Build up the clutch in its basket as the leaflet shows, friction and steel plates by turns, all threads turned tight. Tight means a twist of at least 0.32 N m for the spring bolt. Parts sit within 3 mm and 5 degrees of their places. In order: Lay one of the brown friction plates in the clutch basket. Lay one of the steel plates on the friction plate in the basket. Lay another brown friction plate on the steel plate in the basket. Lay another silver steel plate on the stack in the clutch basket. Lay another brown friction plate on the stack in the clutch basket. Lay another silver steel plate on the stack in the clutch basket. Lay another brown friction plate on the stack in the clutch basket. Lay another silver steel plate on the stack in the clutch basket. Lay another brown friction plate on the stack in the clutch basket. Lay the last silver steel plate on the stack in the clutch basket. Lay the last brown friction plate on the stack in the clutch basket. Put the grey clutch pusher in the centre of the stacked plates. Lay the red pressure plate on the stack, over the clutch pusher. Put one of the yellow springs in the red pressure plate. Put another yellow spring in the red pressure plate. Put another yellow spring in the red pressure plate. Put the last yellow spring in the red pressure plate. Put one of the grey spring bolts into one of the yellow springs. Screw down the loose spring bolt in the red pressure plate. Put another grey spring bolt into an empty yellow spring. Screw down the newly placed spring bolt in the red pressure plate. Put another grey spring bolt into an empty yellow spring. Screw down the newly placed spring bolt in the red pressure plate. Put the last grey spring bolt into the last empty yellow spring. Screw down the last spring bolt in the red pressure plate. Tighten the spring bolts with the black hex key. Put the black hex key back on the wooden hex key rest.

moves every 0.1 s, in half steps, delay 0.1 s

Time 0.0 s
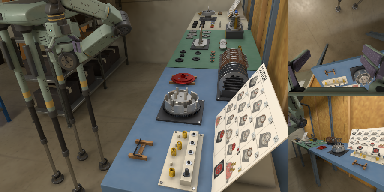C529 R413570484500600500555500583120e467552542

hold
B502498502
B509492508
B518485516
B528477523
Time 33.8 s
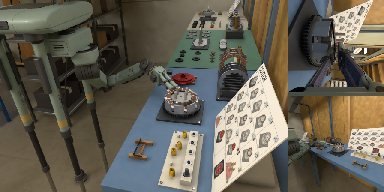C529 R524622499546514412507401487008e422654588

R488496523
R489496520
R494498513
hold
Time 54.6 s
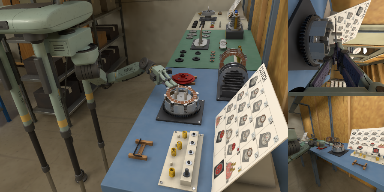C529 R524622499547514413506401488002e422650590

hold
hold
hold
R500498500500500500510
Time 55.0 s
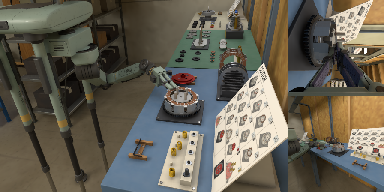C529 R524623499547514413506401487002e422650590

R500498500500500500503
R500496500
R498498501
R494496510
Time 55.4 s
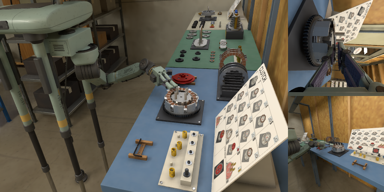C529 R524622499547514413506401487008e422650591

R489496518
R488496523
R489496520
R494498513
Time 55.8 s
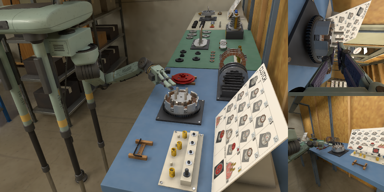C529 R522622503547514413506401487008e418650590

hold
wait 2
R499492503
R498480508
R503468512503498498500
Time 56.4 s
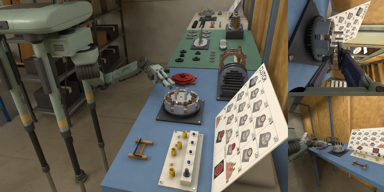C529 R521620504547514413506401487008e418649591

R512460516509498495500
R530462520519496489500
R548468523530494485500
R568480521541492479500e561422536
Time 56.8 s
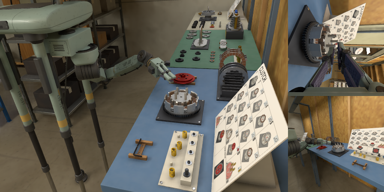C529 R526613508549521415502403477008e425638598

R582488522548490475505
R589492522552492474500
R589492522555494475500
R589494522556496477500
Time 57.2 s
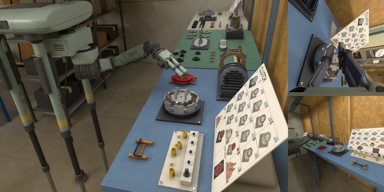C529 R543610512558539429488418445013e440618603

R589494522557496478500
R590494524559498482500
R588496523556502486500
R590496524557504487500
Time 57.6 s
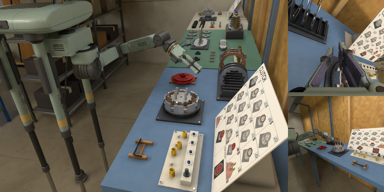C529 R561608517565556449479449416013e456597601

R588496523558504489500
R578496522553504492500
R568496521548504495500
R549500516534502499500
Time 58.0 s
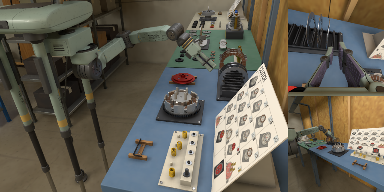C529 R579607521567568471473486405013e470582593

R532500511522502499500
R516502507
hold
hold
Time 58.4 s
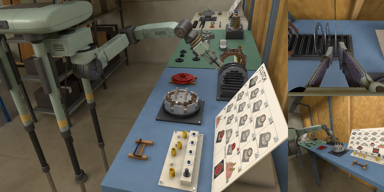C529 R585607523567571479471499404013e473579590

R498502501502500499500
hold
hold
R506506499
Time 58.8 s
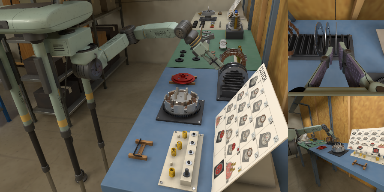C529 R584607523568571480471500404013e473578590

R514514496
R523526491
R529532490
R525526492
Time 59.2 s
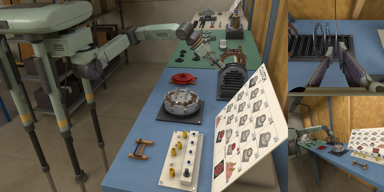C529 R588611522567571480471500404013e476581589

R518518494
R508510498
hold
hold
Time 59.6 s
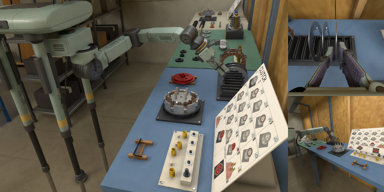C529 R591614521568571480471500404013e478582587

R500498500500500500487
hold
hold
hold
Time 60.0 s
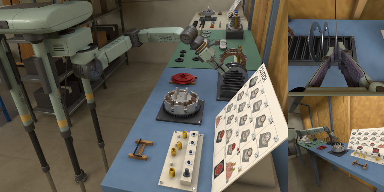C529 R591614521568571480471500404002e478582587

hold
hold
R500492500
R500482500
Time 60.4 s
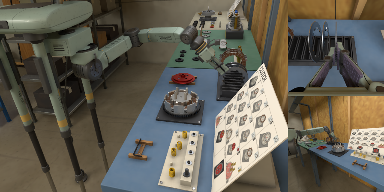C529 R591613521567571480471500404002e478582587

R494466501
R484454505
R465442511
R442438520
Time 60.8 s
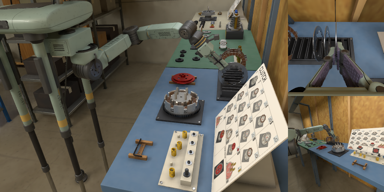C529 R587604522567571480471500404002e475577588

R418442529496500500500
R402448534492500502500
R395456531487500505500
R396462524477498509500
